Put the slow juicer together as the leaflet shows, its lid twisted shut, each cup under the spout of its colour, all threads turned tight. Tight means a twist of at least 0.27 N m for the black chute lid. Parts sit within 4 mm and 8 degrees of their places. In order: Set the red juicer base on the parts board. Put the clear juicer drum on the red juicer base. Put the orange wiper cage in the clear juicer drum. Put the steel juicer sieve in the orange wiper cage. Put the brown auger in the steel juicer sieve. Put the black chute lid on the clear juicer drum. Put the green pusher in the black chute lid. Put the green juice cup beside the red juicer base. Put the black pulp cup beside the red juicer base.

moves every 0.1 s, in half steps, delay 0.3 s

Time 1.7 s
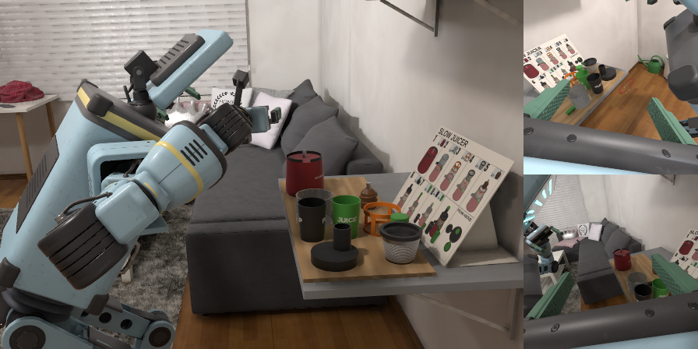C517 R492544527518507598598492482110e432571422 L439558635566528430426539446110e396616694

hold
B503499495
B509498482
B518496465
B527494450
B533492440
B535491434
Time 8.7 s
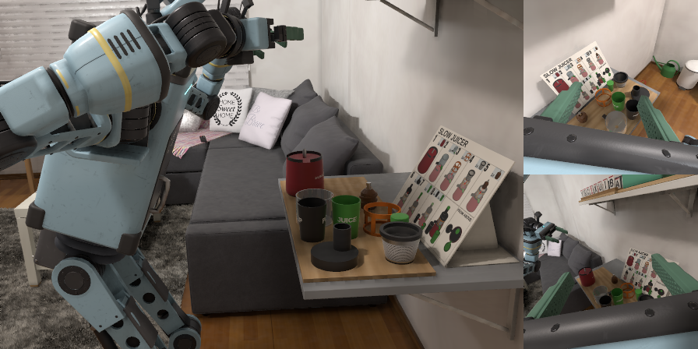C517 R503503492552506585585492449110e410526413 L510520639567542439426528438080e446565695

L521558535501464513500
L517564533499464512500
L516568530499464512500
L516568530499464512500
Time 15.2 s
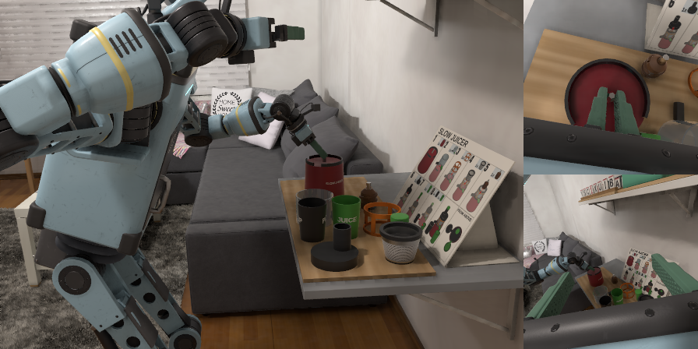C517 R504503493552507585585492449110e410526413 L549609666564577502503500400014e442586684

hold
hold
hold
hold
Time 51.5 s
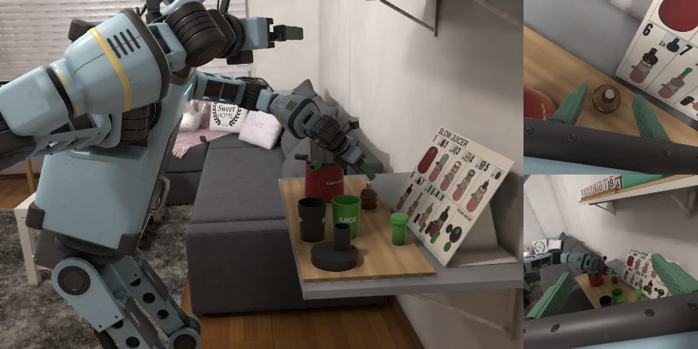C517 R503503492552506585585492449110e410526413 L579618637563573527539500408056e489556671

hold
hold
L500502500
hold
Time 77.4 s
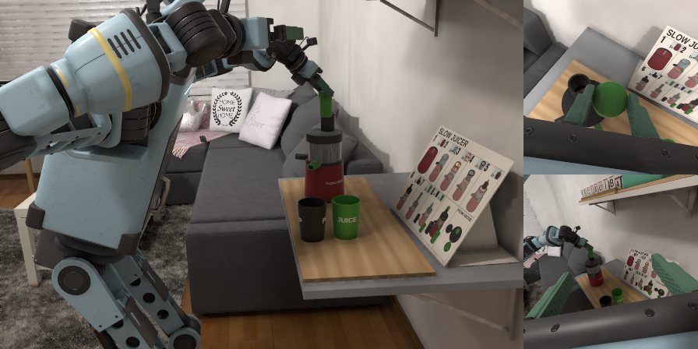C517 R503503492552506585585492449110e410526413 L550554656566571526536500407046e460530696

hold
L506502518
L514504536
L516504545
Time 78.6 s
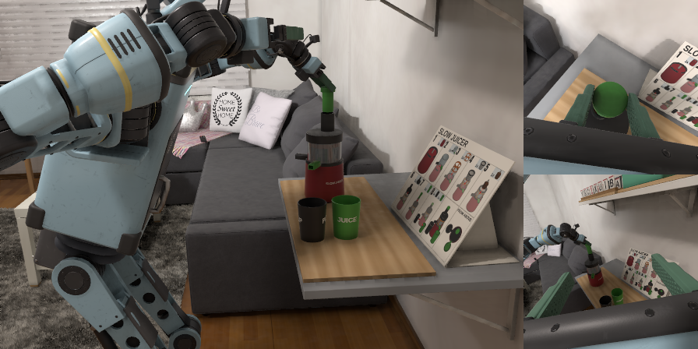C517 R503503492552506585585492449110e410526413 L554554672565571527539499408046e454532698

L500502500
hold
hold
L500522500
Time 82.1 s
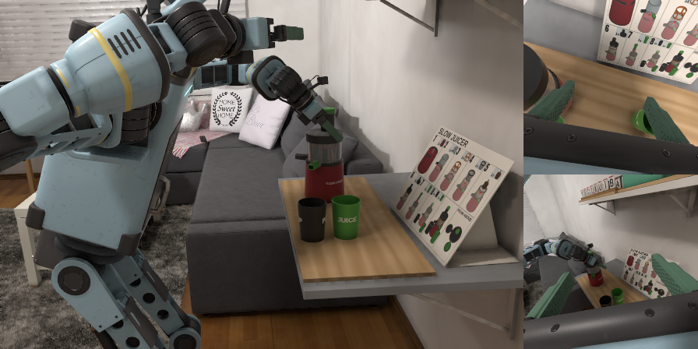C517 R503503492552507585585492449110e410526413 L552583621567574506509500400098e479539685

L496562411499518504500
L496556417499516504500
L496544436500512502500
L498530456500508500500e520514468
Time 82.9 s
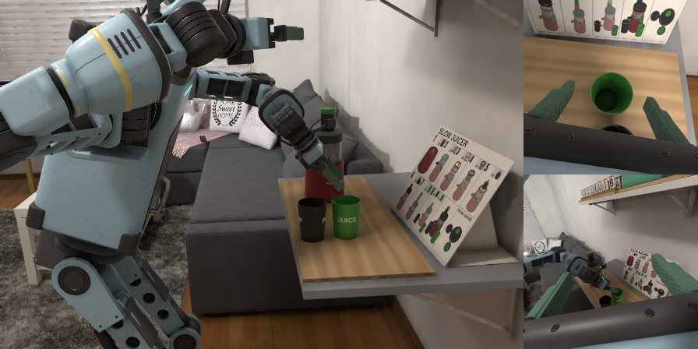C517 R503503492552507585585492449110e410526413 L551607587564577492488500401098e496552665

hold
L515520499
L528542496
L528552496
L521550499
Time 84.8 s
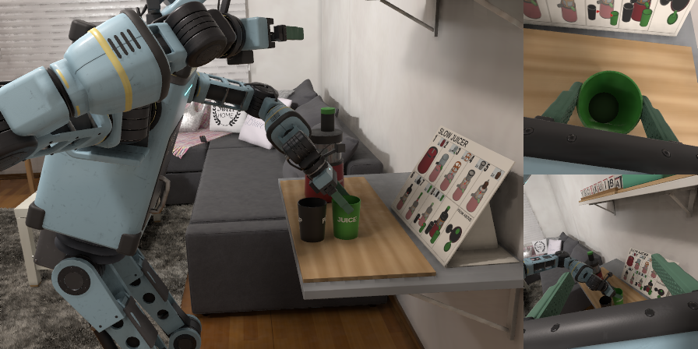C517 R503503492552506585585492449110e410526413 L557622585564577492487500401078e497559659

L467448564500478500500e478468544
L453486588500470500500e463490555
L447516597500466500500e455508555
L447528597502466500500e452514549
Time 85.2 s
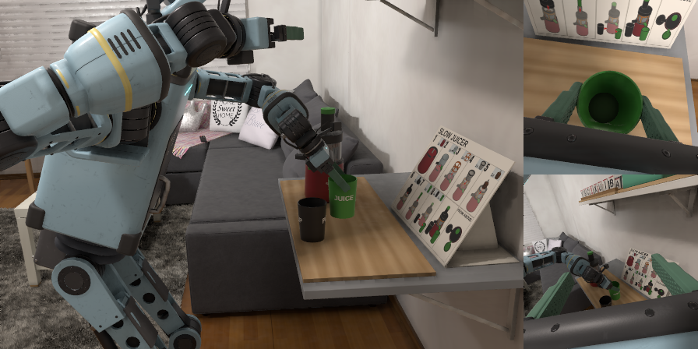C517 R503503492552506585585492449110e410526413 L554606590564576496493500400078e496552664

L449538595502466500500e450516546
L450542591500466500500e449516542
L454542586500468500500e450514538
L459538581500472500500e453510534
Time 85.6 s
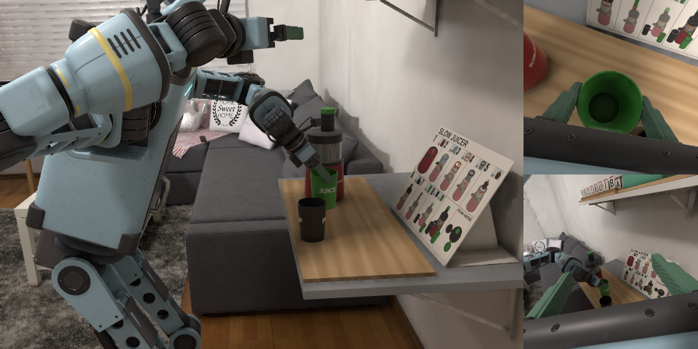C517 R503503492552506585585492449110e410526413 L543610611563577511518500402078e487552676

L477530573500480500500e458504529
L498518561502488502500e468496523
L514508548e478490517
L516506537500498500500e482490514
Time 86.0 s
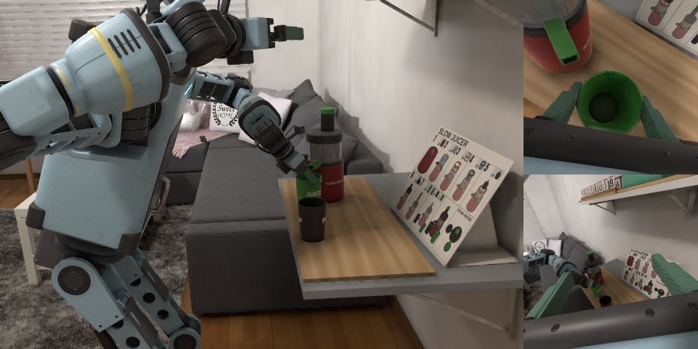C517 R503503492552507585585492449110e410526413 L534619629559577525539500408078e476555684

L511502523
hold
hold
hold
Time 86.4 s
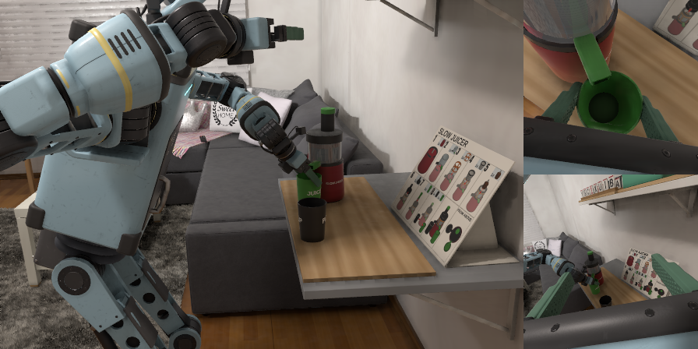C517 R503503492552506585585492449110e410526413 L536621639558577527542500409078e470554688

L505504505
L508508512
L506512512
L503510507
hold
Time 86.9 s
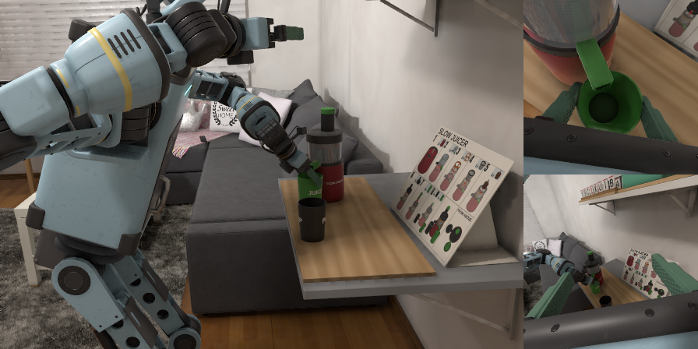C517 R503503492552506585585492449110e410526413 L537621640558577527542500409078e470553689

L500502500
hold
hold
L500500500500500500519
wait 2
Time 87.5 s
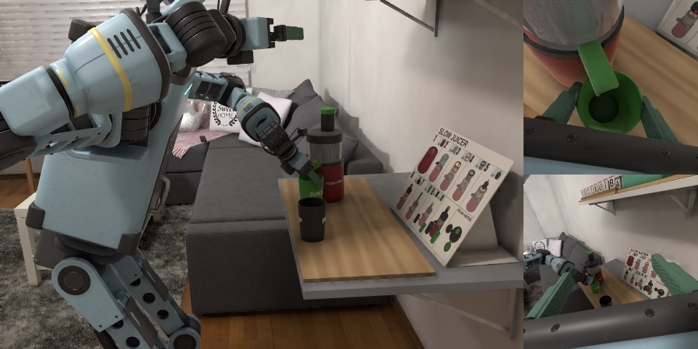C517 R503503492552506585585492449110e410526413 L538623641558577527542500409078e469554689

hold
hold
hold
L500472500
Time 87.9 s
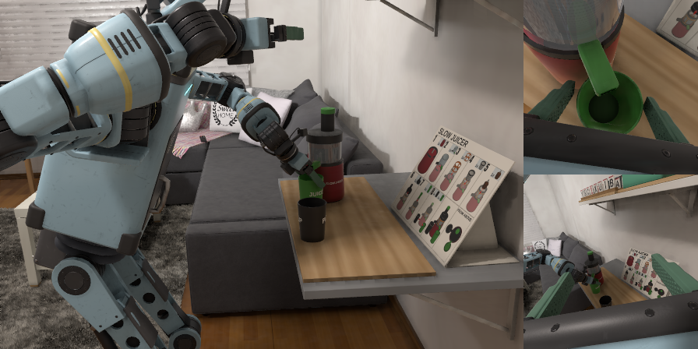C517 R503503492552506585585492449110e410526413 L538623641558577527542500409097e469554689

L499444496500502500500
L498424483500506500500
L494420464500514502500
L492438437500524502500e517476496
L487462413500532502500e533486483
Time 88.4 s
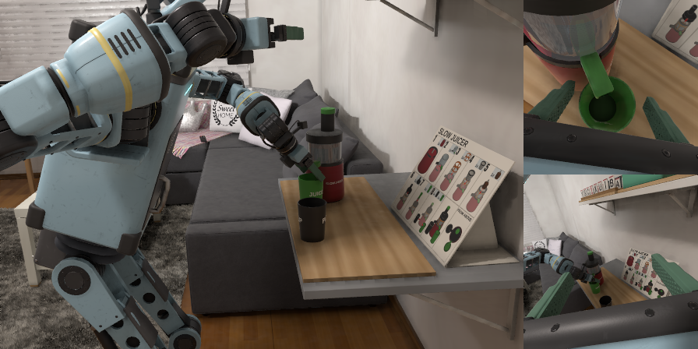C517 R503503492552506585585492449110e410526413 L538615641559577526541500409097e468552690

L483480402500536502500e541496474
L483490402500536502500e542502471
L483496402500536502500e544506467
L484496400500536502500e545506463
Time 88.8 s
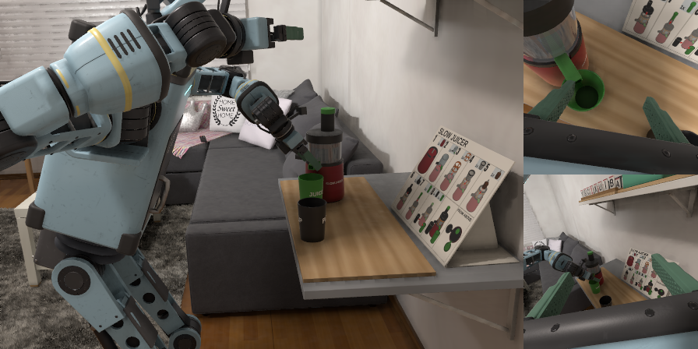C517 R503503492552506585585492449110e410526413 L535603626561577515523500403097e472547689

L482498401500536502500e546508459
L482500401500536502500e545506457
L480506407500534502500e541510456
L484508416500532502500e536510459
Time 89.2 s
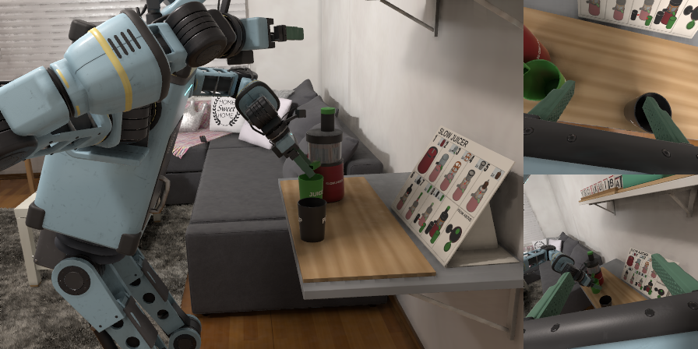C517 R503503492552506585585492449110e410526413 L531602604562578498496500400097e481548682

L488522444500522502500e523516470
L494528472500510500500e510516484
L498520491498504500500
hold
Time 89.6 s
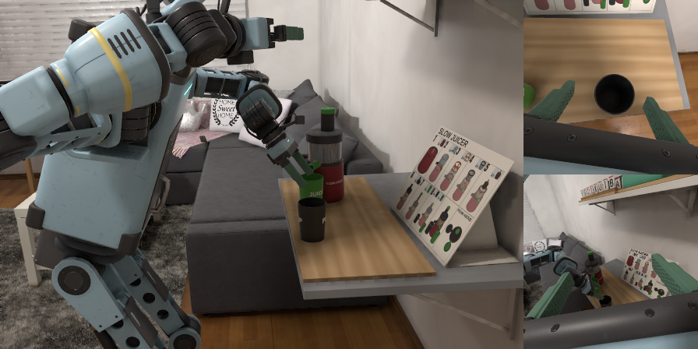C517 R503503492552507585585492449110e410526413 L528604585559579484472500404097e490550672

hold
hold
L513520497
L526542496
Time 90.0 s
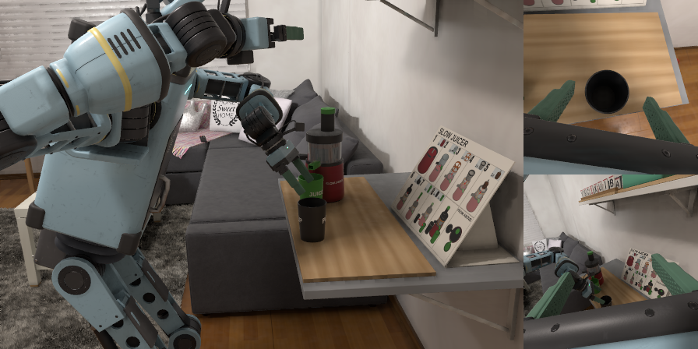C517 R503503492552506585585492449110e410526413 L527607584558579481470500405097e491552670

L526554496502498500500
L521552497
L513548497e502520490
L506540499500500500469
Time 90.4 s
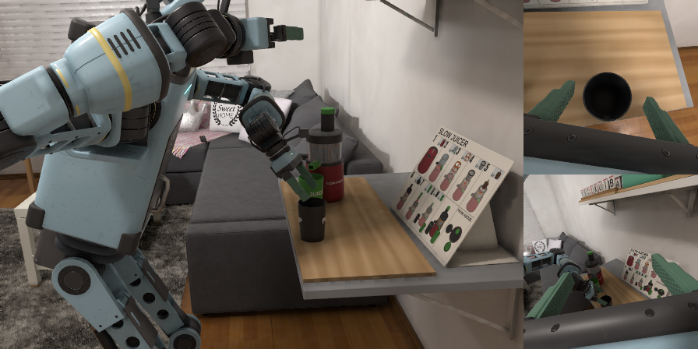C517 R503503492552506585585492449110e410526413 L531613583558579482470500405097e491555669

L504524499
hold
hold
hold
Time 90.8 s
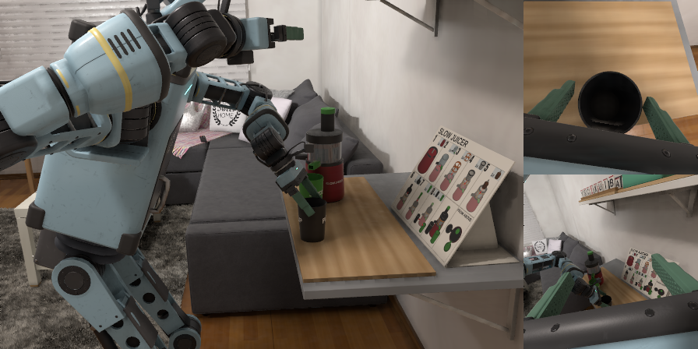C517 R503503492552507585585492449110e410526413 L533622582558580483471501404090e492560666

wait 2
L490490518
L480480543500498500500
L471482571498496500500
L463492592500494500500e433476577
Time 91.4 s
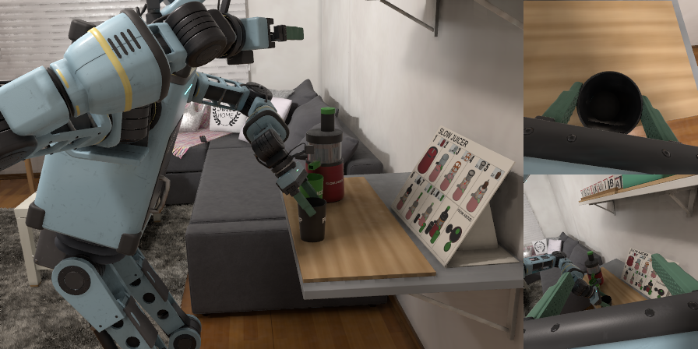C517 R503503492552506585585492449110e410526413 L533623582558579483471501404077e492560666

L456496601500494500500e420472580
L457496599500494500500e408474578
L456498601500494500500e398472571
L456498601500494500500e391466563
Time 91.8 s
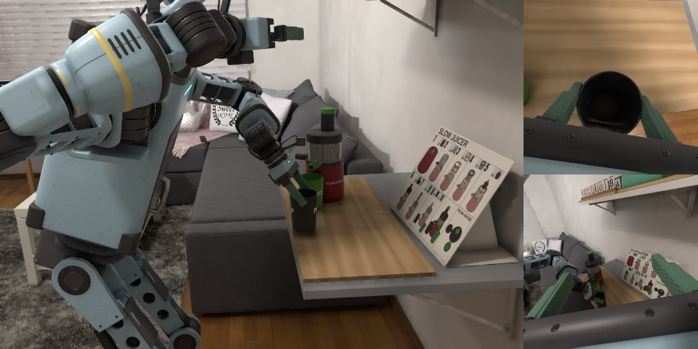C517 R503503492552506585585492449110e410526413 L527620596559579484473500404077e482557679

L456500601500494500500e385464556
L458498601500494500500e379462544
L458498603500494500500
L456498603500494500500
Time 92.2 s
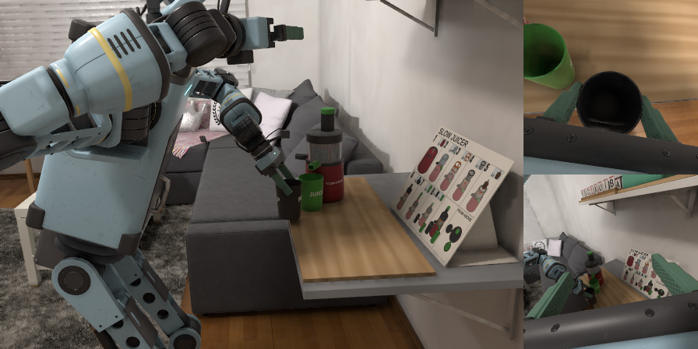C517 R503503492552506585585492449110e410526413 L518619618559579486477500403077e460550694

L458500601500494500500
L462498602500494500500
L470496606500494500500e399462493
L478496606500494500500e421468488
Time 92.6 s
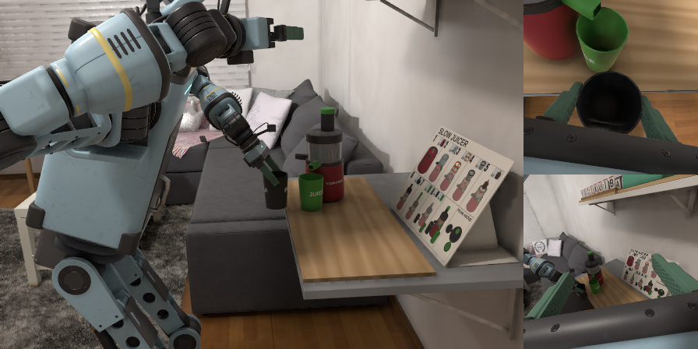C517 R503503492552506585585492449110e410526413 L509619640560579489481500402077e434542702

L500498607500494500500e453474491
L528500601502494500500
L555506582502494500500
L572508562500494500500
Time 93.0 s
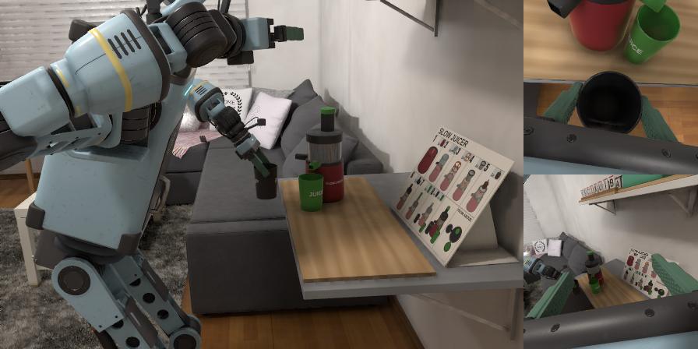C517 R503503492552506585585492449110e410526413 L502618663560579491486500401077e413533701

L571508533
L562506508
L550504489
L541502483
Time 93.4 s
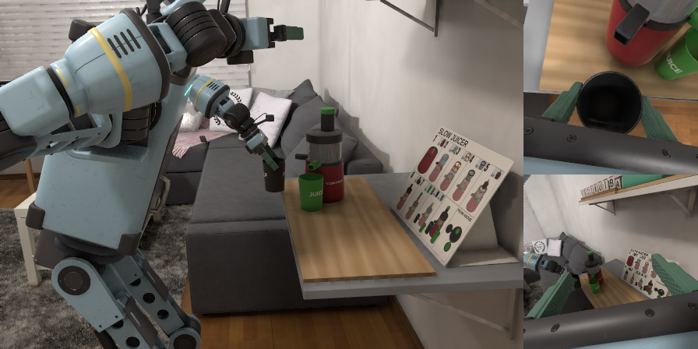C517 R503503492552506585585492449110e410526413 L512619681561579494490500401077e417533702

L521502488
L507500495
hold
hold
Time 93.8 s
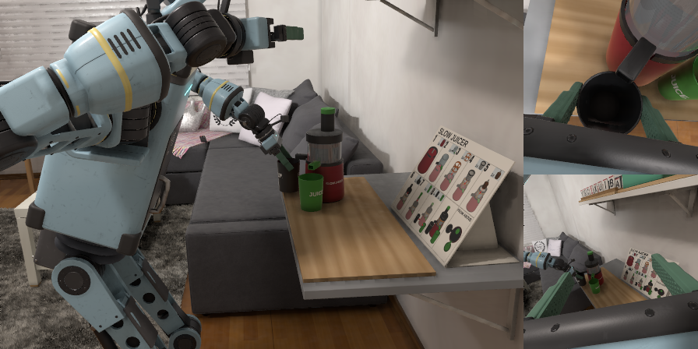C517 R503503492552506585585492449110e410526413 L523620680561579494490500400077e426537702

L506506499
L513510499
L511512498
L506510499
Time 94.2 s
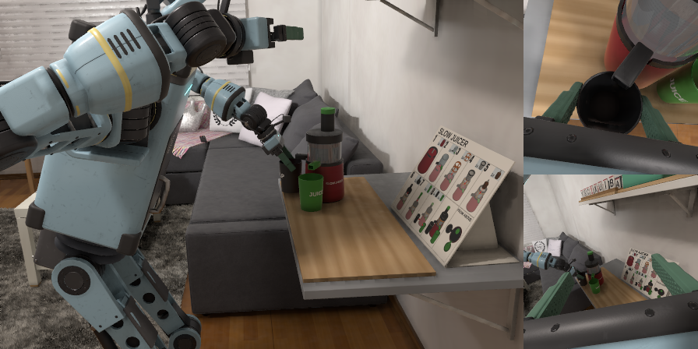C517 R503503492552506585585492449110e410526413 L524620680561579494490500400077e427538702

L502506498
hold
hold
L500502500500500500520
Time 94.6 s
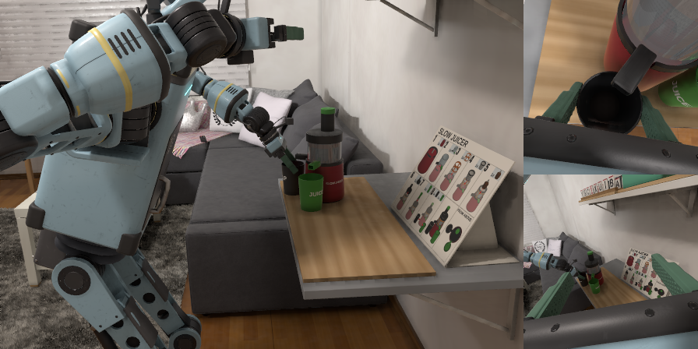C517 R503503492552506585585492449110e410526413 L526623679561579494490500400077e430539702

L500500500
hold
hold
hold
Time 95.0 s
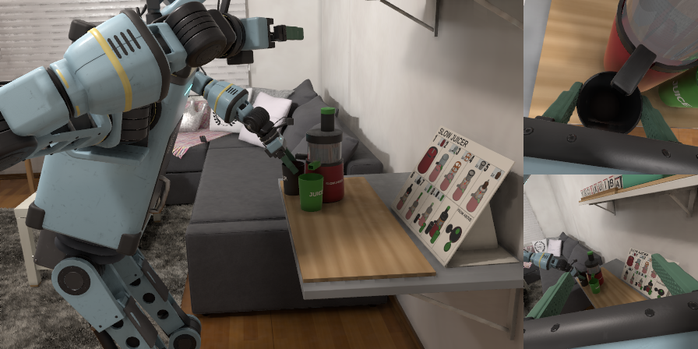C517 R503503492552506585585492449110e410526413 L526623679561579495490501400080e430539702

hold
hold
L489480502
L476458505
L462442516
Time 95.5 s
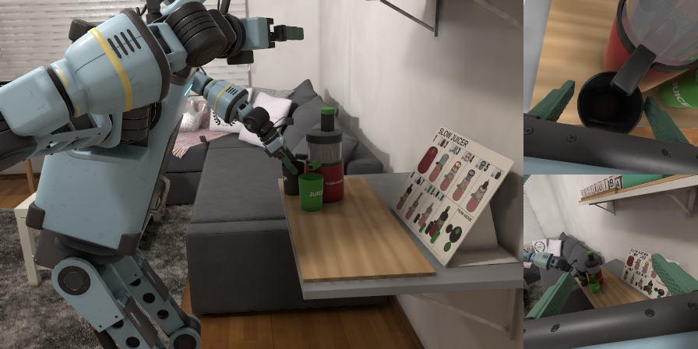C517 R503503492552506585585492449110e410526413 L526623679561579495490500400097e430539702

L451436526
L448436529
L451446528e431470486
L462460524
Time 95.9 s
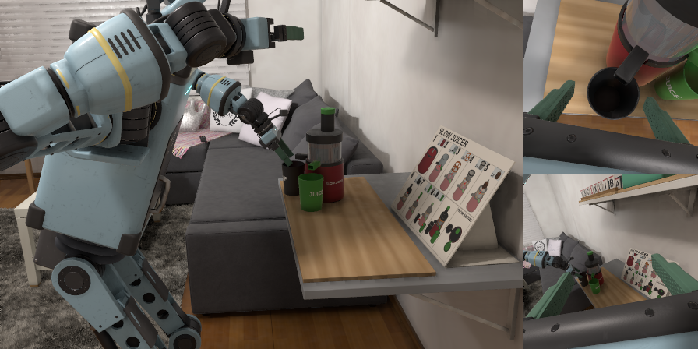C517 R503503492552506585585492449110e410526413 L520613682561579495491501400097e423535702

L474470517
L488486508
L497496503
hold
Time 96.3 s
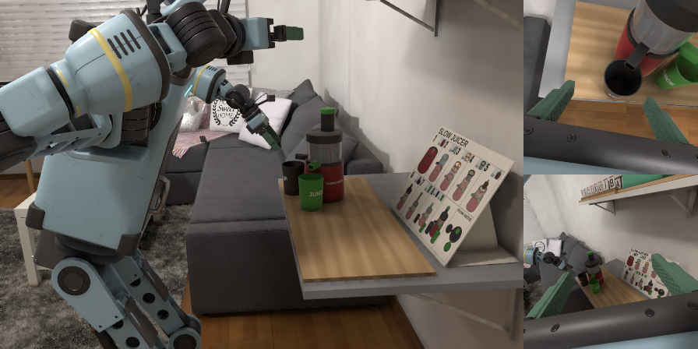C517 R503503492552506585585492449110e410526413 L511603688561579495491501400097e408528700

L500500500
hold
hold
hold
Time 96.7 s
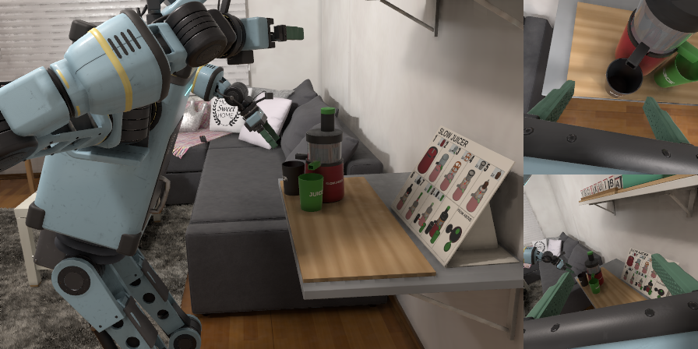C517 R503503492552506585585492449110e410526413 L510601688561579495490501400097e406527699

hold
hold
hold
hold
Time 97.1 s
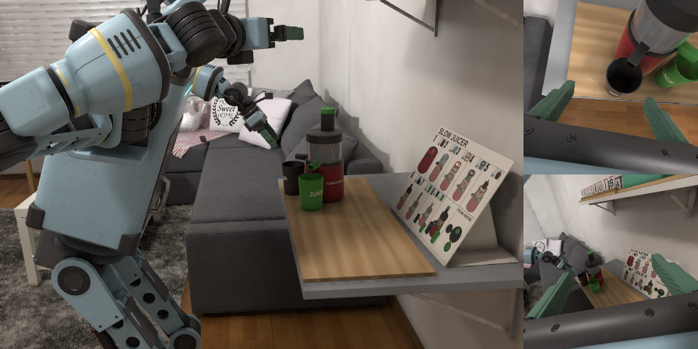C517 R503503492552506585585492449110e410526413 L510601688561579495490501400097e406527699

hold
hold
hold
hold
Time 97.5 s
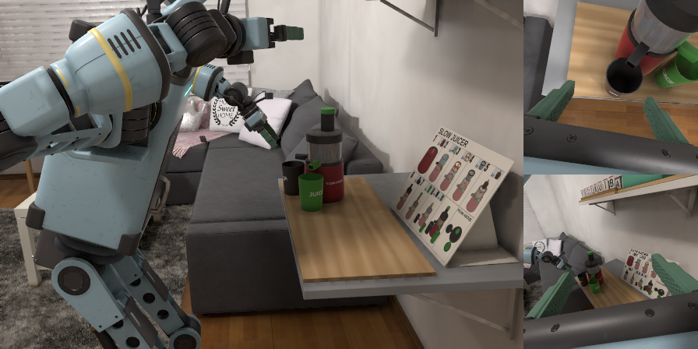C517 R503503492552506585585492449110e410526413 L510601688561579495491501400097e406527699

done
